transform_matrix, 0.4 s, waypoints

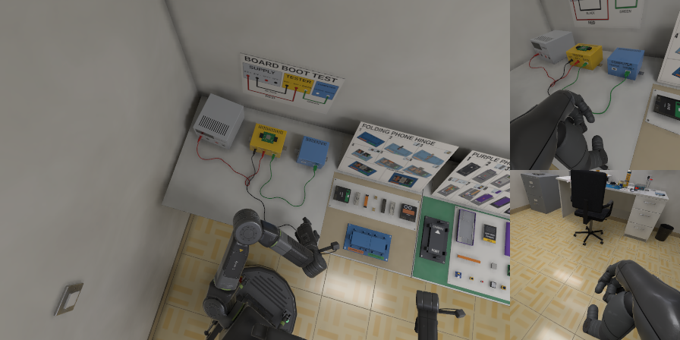R 504 -519 102, 24 -44 -87, -87 -49 0, 10, tips 17 29 106, 18 65 108, 7 44 74, -10 41 66, -22 39 60. L 512 101 139, 45 -15 -88, -33 -94 -1, 11, tips 17 -28 106, 18 -66 107, 6 -43 74, -10 -40 66, -21 -39 59. Base. Camera 286 246 1416, 20 16 -97, 63 -78 0
right matrix: 0.424 -0.873 0.240 0.504 -0.755 -0.487 -0.439 -0.519 0.500 0.005 -0.866 0.102; gripper: 0.010; thumb: 0.017 0.029 0.106; index: 0.018 0.065 0.108; middle: 0.007 0.044 0.074; ring: -0.010 0.041 0.066; little: -0.022 0.039 0.060
left matrix: 0.828 -0.329 0.454 0.512 -0.295 -0.944 -0.147 0.101 0.477 -0.012 -0.879 0.139; gripper: 0.011; thumb: 0.017 -0.028 0.106; index: 0.018 -0.066 0.107; middle: 0.006 -0.043 0.074; ring: -0.010 -0.040 0.066; little: -0.021 -0.039 0.059
base: 0.000 0.000 0.000

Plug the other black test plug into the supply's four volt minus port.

right matrix: 0.424 -0.873 0.240 0.504 -0.755 -0.487 -0.439 -0.519 0.500 0.005 -0.866 0.101; index: 0.017 0.065 0.108; little: -0.021 0.039 0.060
left matrix: 0.613 -0.728 0.307 0.495 -0.657 -0.685 -0.314 0.108 0.439 -0.009 -0.899 0.085; index: 0.018 -0.065 0.107; ring: -0.010 -0.041 0.065; little: -0.021 -0.039 0.060
